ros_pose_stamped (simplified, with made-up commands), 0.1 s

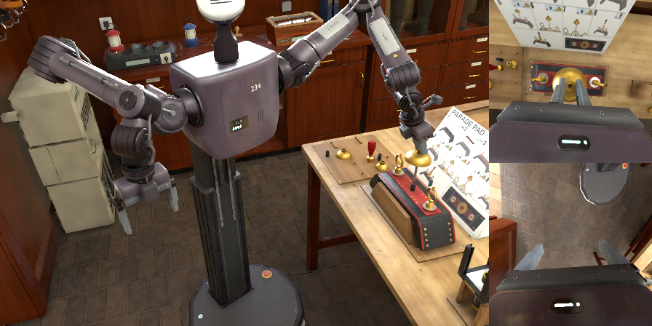R 284 -394 408, 0 0 -100, 0 100 0, 110. L 414 475 279, 15 34 -93, 92 -39 0, 20. Base. Camera 1049 -622 1061, -69 45 -57, 59 81 -7
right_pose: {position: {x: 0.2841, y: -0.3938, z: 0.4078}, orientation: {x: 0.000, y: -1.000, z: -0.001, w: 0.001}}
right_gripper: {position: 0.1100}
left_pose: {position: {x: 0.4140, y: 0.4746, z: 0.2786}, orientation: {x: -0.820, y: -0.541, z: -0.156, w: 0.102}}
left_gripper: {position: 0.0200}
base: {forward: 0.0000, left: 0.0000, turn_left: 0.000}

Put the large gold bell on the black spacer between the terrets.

right_pose: {position: {x: 0.2840, y: -0.3936, z: 0.4078}, orientation: {x: 0.000, y: -1.000, z: -0.001, w: 0.001}}
left_pose: {position: {x: 0.4141, y: 0.4741, z: 0.2780}, orientation: {x: -0.820, y: -0.540, z: -0.156, w: 0.102}}
left_gripper: {position: 0.0000}
base: {forward: 0.0000, left: 0.0001, turn_left: 0.000}
